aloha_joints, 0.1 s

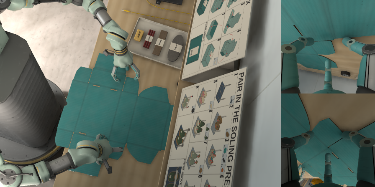R joints 76 30 -90 76 -114 67 10, 626 -111 32, 22 34 -92, -92 -24 -31, 73, tips 0 -45 147, 38 23 147, -39 22 147. L joints 54 45 -57 93 -139 87 126, 578 238 31, 29 -27 -92, -32 88 -36, 74, tips 0 46 146, 39 -22 146, -39 -22 146. Torso joints 339. Base. Camera 804 -390 1593, -8 34 -94, 94 33 4
[0.935, 0.781, -0.988, 1.622, -2.422, 1.517, 2.195, 0.52, 0.000, 0.046, 0.146, 0.039, -0.022, 0.146, -0.039, -0.022, 0.146, 1.328, 0.515, -1.573, 1.322, -1.986, 1.167, 0.172, 0.52, 0.000, -0.045, 0.147, 0.038, 0.023, 0.147, -0.039, 0.022, 0.147, 0.339, 0.000, 0.000, 0.000]

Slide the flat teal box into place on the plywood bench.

[0.916, 0.834, -0.981, 1.662, -2.365, 1.549, 2.173, 0.54, 0.000, 0.049, 0.147, 0.039, -0.023, 0.146, -0.039, -0.022, 0.146, 1.336, 0.507, -1.592, 1.379, -1.986, 1.217, 0.219, 0.53, 0.000, -0.045, 0.147, 0.038, 0.026, 0.147, -0.039, 0.023, 0.147, 0.339, 0.000, 0.000, 0.000]
